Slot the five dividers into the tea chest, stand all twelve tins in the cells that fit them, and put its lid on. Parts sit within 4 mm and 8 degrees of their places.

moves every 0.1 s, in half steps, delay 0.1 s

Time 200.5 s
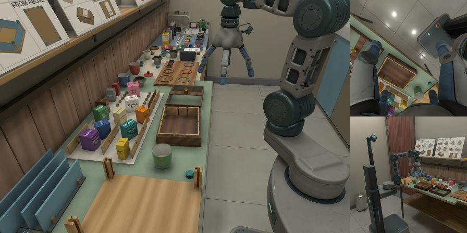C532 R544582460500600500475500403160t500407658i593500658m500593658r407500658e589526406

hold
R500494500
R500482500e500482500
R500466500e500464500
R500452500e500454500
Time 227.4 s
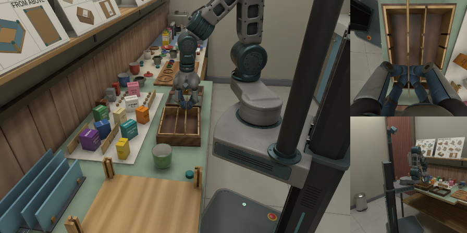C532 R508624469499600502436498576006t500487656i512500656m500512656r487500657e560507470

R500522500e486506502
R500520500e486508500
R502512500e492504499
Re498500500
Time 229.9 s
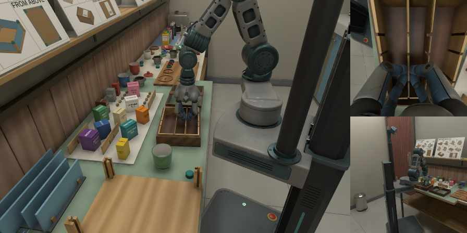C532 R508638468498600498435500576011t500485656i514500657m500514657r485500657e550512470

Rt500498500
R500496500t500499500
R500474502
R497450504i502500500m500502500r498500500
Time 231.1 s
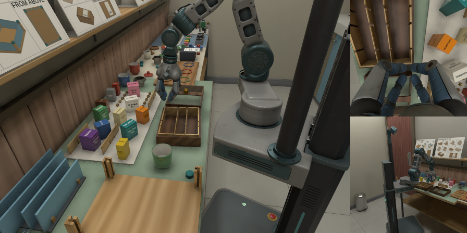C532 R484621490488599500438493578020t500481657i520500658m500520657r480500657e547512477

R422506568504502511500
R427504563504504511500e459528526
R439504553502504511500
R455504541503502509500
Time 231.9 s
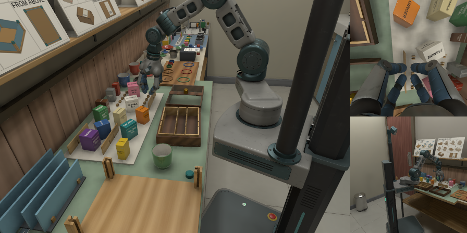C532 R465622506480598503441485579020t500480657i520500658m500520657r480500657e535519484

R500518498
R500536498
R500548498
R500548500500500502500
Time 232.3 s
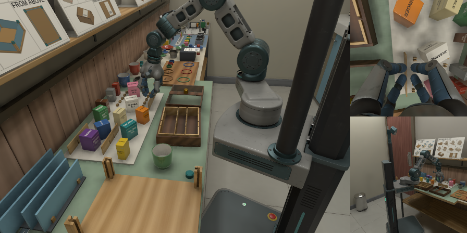C532 R465628506480598503441485579020t500480657i520500658m500520657r480500657e534521485

R502542500
R502534500t500504501i494500500m500495500r504500501
R500524500
R500516500t500505500i494500500m500495500r505500500
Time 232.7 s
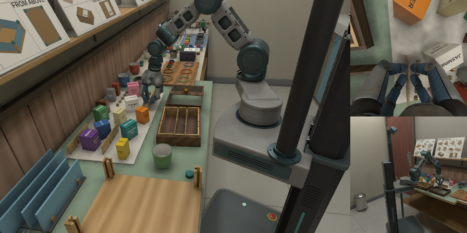C532 R465636506479598503441485579017t500482658i518500658m500518658r481500658e530524486

Rt500506500i494500500m500495500r506500500
Rt500501500i499500500m500495500r506500500
Rt500503498i495500497m500496498r504500498
Rt500507495i488500493m500490494r510500494
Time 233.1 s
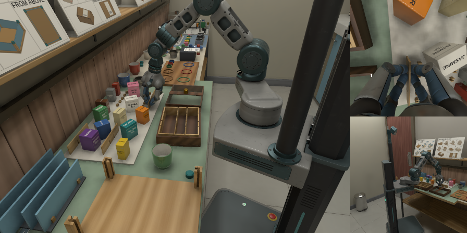C532 R465637506479598503441485579010t500485658i515500659m500514659r486500659e529525487

Rt500511494i482500490m500484490r516500490
R500486498t500511494i481500490m500483490r517500490
R503470496498504500500i482500490
R508454491496512499500i483500490
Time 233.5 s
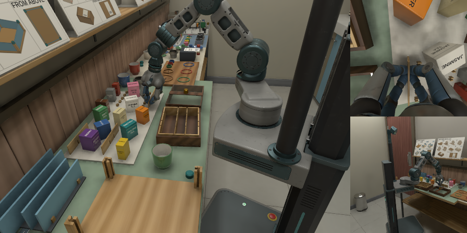C532 R465634506479598503442485580006t500487657i512500657m500512657r487500657e530523486

R513446484496522497500
R523446471492536497500
R531454461488550496500
R538466456489560494500
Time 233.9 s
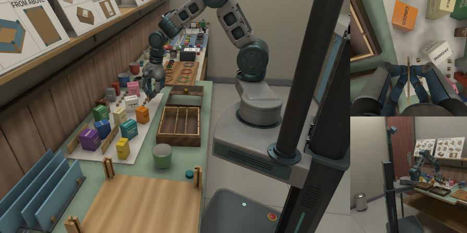C532 R469625501481598502459490591006t500487656i512500657m500512657r487500657e536518483

R538476452489562494500
R538484452489562494500
R538486452489562494500e532488481
R538486452489562494500e531490483
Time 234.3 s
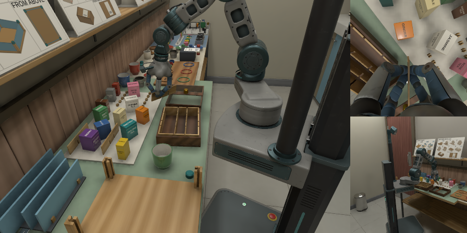C532 R477620491486599502504498600006t500487656i512500657m500512657r487500657e543513478

R540486454491564494500e529488483
R538488454491564492500e527488484
R536490455493560493500
R533496459495554495500
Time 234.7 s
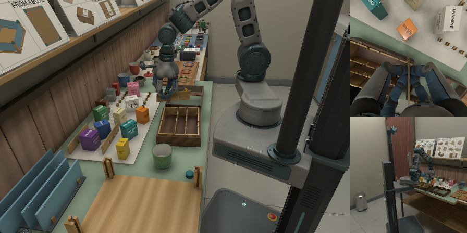C532 R487617479491600501554504584006t500487656i512500657m500512657r487500657e551510473

R528506464495548495500
R521518473495534495500
R513524484496522497500
R507516493498512498500
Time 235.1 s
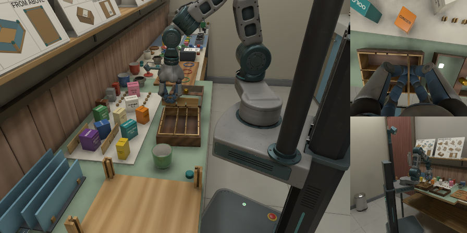C532 R492620474494600501575504567006t500487656i512500657m500512657r487500657e552509472

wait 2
R500500500
R500502500
R498512498504500501500
R496520497508500501500
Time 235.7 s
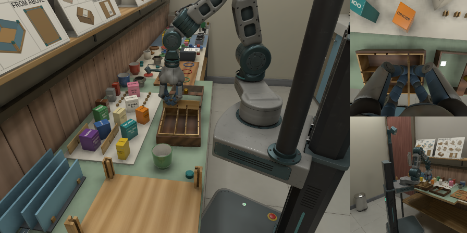C532 R492620473495600500576504565006t500487656i512500657m500512657r487500657e551510472

R498522500
R500522502
R502522500
R500522498
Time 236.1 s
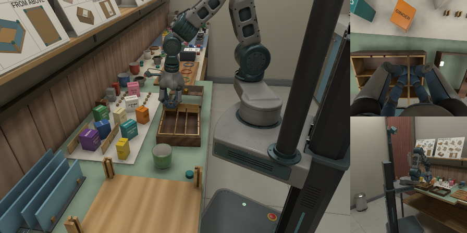C532 R492625473494600504576502565006t500487656i512500657m500512657r487500657e548510471

R502514498
R506506501
R504506501501500496500
R498512500499500492500
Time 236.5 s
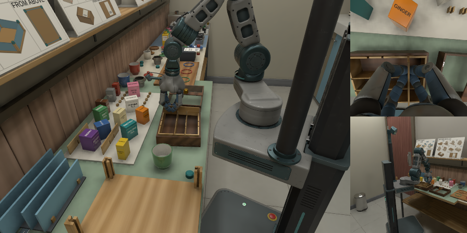C532 R492628473494600504576502565006t500487656i512500657m500512657r487500657e545511471

R494518499499500492500
R496518501499500494500
R498512502
hold
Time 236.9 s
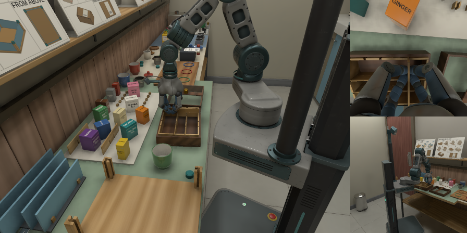C532 R492632473500600503576498565006t500487656i512500657m500512657r487500657e540513471

Ri483499490m501484491r516499490
hold
Rt500507496i487499493m501488493r512499493
R500502500t500502499i496500498m500496498r504500498
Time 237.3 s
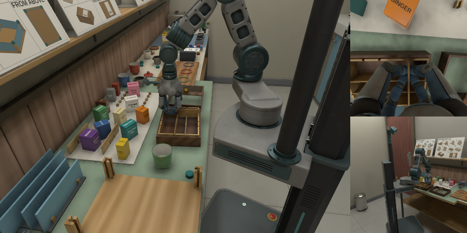C532 R492632473500600503576498565006t500487656i512500657m500512657r487500657e540513471

R500504500t500499500i501500500m500501500r499500500
Rt500497500i503500500m500503500r497500500
R500502500t500495500i505500500m500505500r495500500
hold
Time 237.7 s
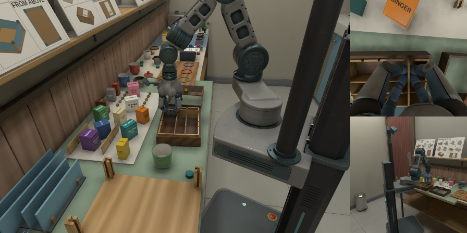C532 R492633473500600503576498565013t500484657i515500657m500516657r484500657e539513471

hold
Ri503500500m500502500
Rt500499500r499500500
R493488495500496500500m500502500
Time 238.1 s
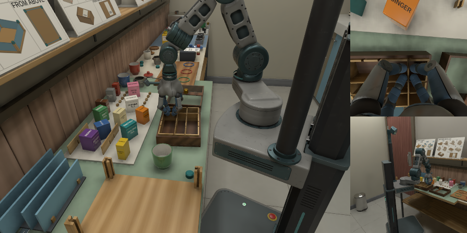C532 R492633473500600503576498565018t500481657i519500657m500518657r481500657e539513471

R482470485500488502500r499500500
R464460470501474504500
R443464454501458504500
R425474441501448504500
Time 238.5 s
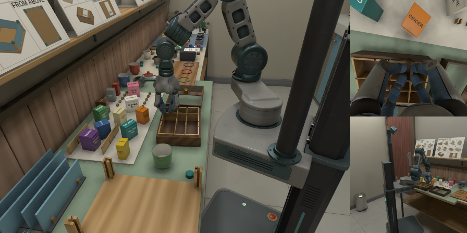C532 R484626467497600503562499578020t500481657i520500657m500520657r480500657e539512468

R417484436503444505500
R418488434503442507500
R418490434505440507500e450518469
R418492434505440507500e452522470
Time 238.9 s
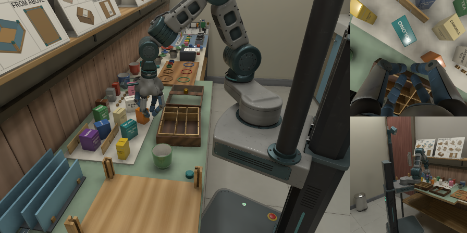C532 R466623453492600504523498597020t500481657i520500657m500520657r480500657e528515462

R418492432507442507500
R418492434507442507500
R416492433507442507500
R418492434509442508500
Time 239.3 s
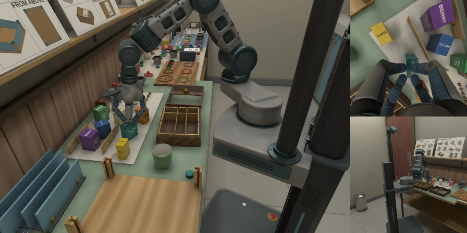C532 R450621441487599504485494599020t500481657i520500657m500520657r480500657e519518456

R419496436509444508500
R430502444509450508500
R446510457507462505500
R466510472503476505500
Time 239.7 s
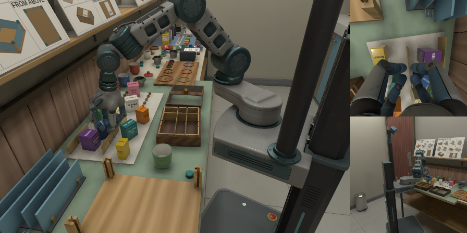C532 R433621427481598504446486583020t500481657i520500657m500520657r480500657e505525446

R484506489
R498502500500498502500
R502500500
hold
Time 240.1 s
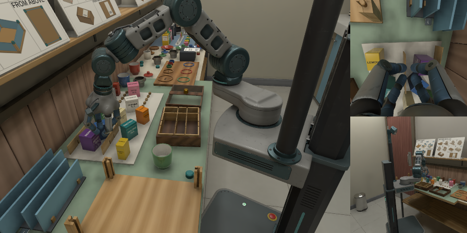C532 R431622425480598503443486581020t500481657i520500657m500520657r480500657e504525445

R500508500
R502526502
R501542504
R500550502
